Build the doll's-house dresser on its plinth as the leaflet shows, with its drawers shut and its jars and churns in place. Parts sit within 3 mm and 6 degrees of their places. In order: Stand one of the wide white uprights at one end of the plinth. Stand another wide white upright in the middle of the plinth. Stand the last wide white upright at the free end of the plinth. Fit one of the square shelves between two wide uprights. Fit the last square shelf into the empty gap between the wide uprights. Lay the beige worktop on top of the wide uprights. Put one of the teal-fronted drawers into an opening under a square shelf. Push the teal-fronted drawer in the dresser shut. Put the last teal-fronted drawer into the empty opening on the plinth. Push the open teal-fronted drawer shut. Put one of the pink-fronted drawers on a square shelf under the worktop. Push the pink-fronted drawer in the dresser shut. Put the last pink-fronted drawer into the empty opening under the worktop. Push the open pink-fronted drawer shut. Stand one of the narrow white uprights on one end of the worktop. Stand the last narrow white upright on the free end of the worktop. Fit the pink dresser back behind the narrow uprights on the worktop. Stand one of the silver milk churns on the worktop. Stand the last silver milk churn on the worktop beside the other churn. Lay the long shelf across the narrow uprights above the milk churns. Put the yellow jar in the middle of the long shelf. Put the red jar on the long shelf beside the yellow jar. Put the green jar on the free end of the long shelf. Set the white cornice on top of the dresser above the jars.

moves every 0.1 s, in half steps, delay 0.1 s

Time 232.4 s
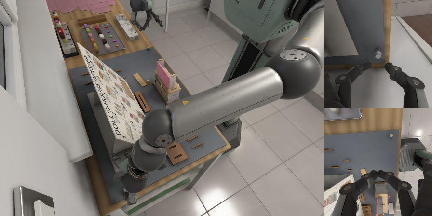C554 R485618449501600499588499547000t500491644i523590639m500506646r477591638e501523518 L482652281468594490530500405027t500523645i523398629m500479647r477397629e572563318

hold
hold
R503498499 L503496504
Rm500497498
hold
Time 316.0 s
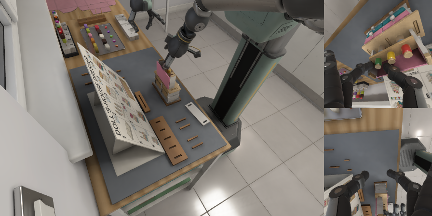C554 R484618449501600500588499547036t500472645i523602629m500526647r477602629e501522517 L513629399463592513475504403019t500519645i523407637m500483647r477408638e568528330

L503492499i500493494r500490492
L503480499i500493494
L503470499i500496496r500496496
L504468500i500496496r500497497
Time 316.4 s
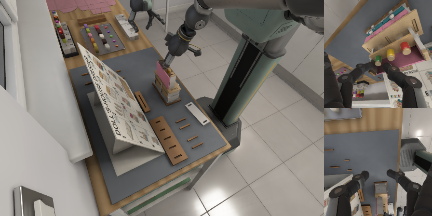C554 R484618449501600500588499547036t500472645i523602629m500526647r477602629e501522517 L513627399463592513475504403018t500518645i523400632m500483646r477400631e569527330

L504474500
L503488499i500497498r500497498
hold
Li500496496r500496497
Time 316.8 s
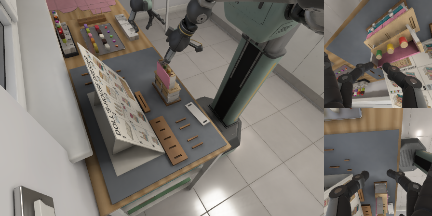C554 R485618449501600499588499547036t500472645i523602630m500526647r477602629e501522517 L513623399463592513475504403018t500518645i523400631m500483646r477400632e570524330

Li500498498r500498498
hold
L510492503500494500500t500504500m500496500
L522482509499482497500t500507500m500493500r500498498
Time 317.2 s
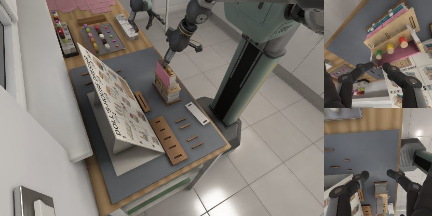C554 R484618449501600500588499547036t500472645i523602629m500526647r477602629e501522517 L513623399463592513476504403018t500518645i523397629m500483646r477399631e570524330

L537478515497466496500t500509500m500491500r500497497e488464541
L553482516496452495500e482456558
L557500511496448498500e474470563
L551524501496446500500
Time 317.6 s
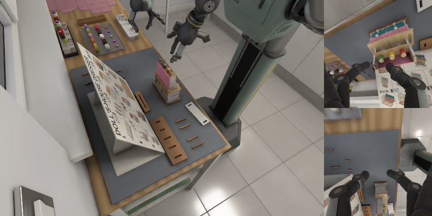C554 R485618449501600500588499547036t500472645i523602629m500526647r477602629e501522517 L521619401463593500504502400034t500526645i523397629m500475646r477400631e568518338

L528542490496446503500r500496497
L498554479495446504500
L484552478497458505500r500497498
L489544486498476504500
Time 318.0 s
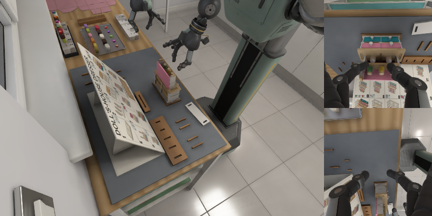C554 R484618449501600500588499547036t500472645i523602630m500526647r477602629e501522517 L524629398464592483542499409036t500528645i523397629m500474646r477397629e559519351

L497528492499490502500
Lr500501501
hold
hold
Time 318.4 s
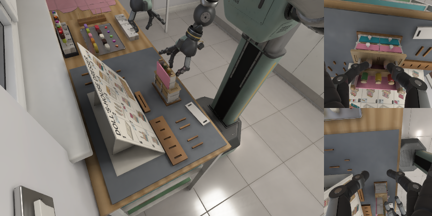C554 R485618449501600500588499547036t500472645i523602630m500526647r477602629e501522517 L523634397465591480548499413036t500528645i523397629m500474646r477398630e555524354

L502500501
L499500497
L493502492501498498500
L491502491
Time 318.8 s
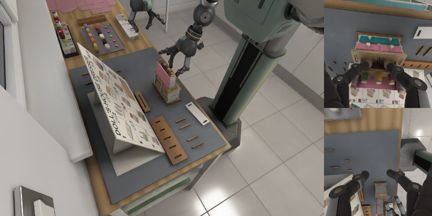C554 R484618449501600499588499547036t500472645i523602629m500526647r477602629e501522517 L523634396465591480548499412036t500528645i523397629m500474646r477398629e555524354

L493500492
L494498495
L494498495e504498497
L496500495e502500496
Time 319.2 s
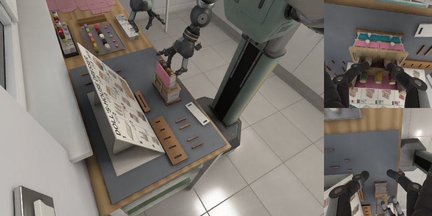C554 R484618449501600500588499547036t500472645i523602629m500526647r477602629e501522517 L520634395466592480549499413036t500528645i523397629m500474646r477398629e555524352

L496498495e502500492
L497498496e500500496
L499498497
hold
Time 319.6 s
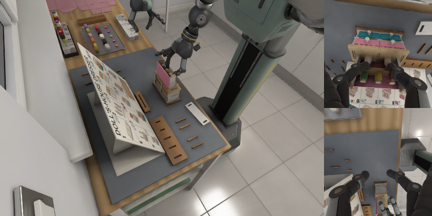C554 R484618449501600500588499547036t500472645i523602630m500526647r477602629e501522517 L519634394466592480549499413036t500528645i523397629m500474646r477398629e556524352

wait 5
L501500498
hold
L501498498
hold
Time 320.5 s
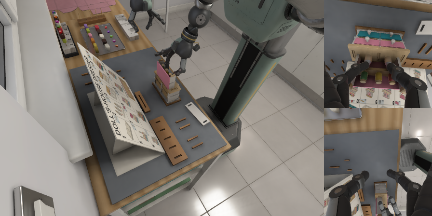C554 R484618449501600500588499547036t500472645i523602629m500526647r477602629e501522517 L519635394466592480549499413036t500528645i523397629m500474646r477398629e556524352

hold
hold
hold
L515496506
L529490513
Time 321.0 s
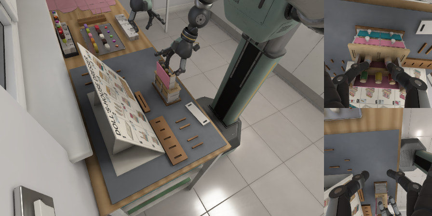C554 R484618449501600500588499547036t500472645i523602630m500526647r477602629e501522517 L519634394466592480549499413036t500528645i523397629m500474646r477398629e556524352

L534474517
L534460517
L528456512
L520462508
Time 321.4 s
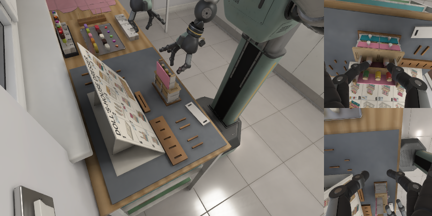C554 R484618449501600500588499547036t500472645i523602630m500526647r477602629e501522517 L525629397465592480549499413036t500528645i523397629m500474646r477398629e557520354

L512476504
hold
hold
hold
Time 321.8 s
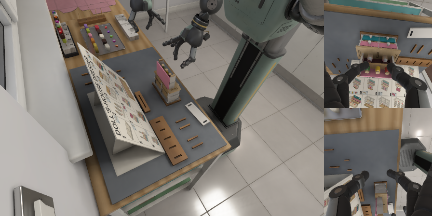C554 R484618449501600500588499547036t500472645i523602629m500526647r477602629e501522517 L527624399466592480549499413036t500528645i523397629m500474646r477398629e559517354

hold
Lt500507502m500493502
Lt500523505m500478504
Lt500539502m500462502
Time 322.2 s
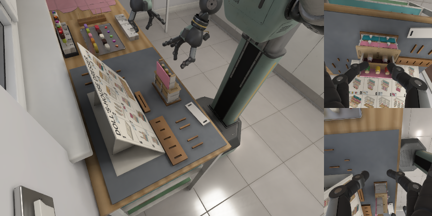C554 R484618449501600500588499547036t500472645i523602630m500526647r477602629e501522517 L527624399466592480549499413041t500530646i523397629m500471647r477398629e559517354

Lt500539499m500459498
Lt500531496
Lt500519496
Lt500511497
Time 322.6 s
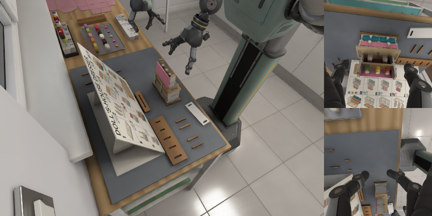C554 R484618449501600500588499547036t500472645i523602630m500526647r477602629e501522517 L527624399466592480549499413122t500569647i523397629m500429648r477398629e559517354

hold
L504500497t500500499m500501500
L505504494499506497500t500495500m500505500
L509508487498512495500t500491500m500509500
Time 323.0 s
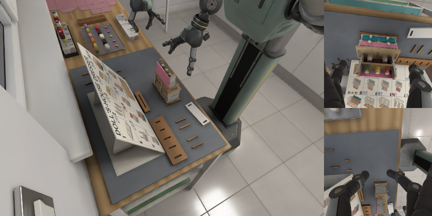C554 R484618449501600499588499547036t500472645i523602630m500526647r477602629e501522517 L527625398466592480549499413126t500575645i523397629m500427647r477398629e559517354

L513514480497518492500t500490500m500510500e510504476
L518520473495524488500t500490499m500511499
L521524468494532486500t500491499m500511499
L523528464494538486500t500493499m500511499
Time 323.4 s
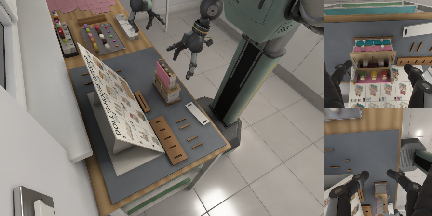C554 R484618449501600499588499547036t500472645i523602630m500526647r477602629e501522517 L530628394470594482534493406106t500564645i523397629m500440647r477398629e561518350

L524530463495540484500t500494500m500511500
L526530462495540484500t500494500m500511500
L526530462495540484500t500493500m500512496
L525530461495540484500t500491500m500512491
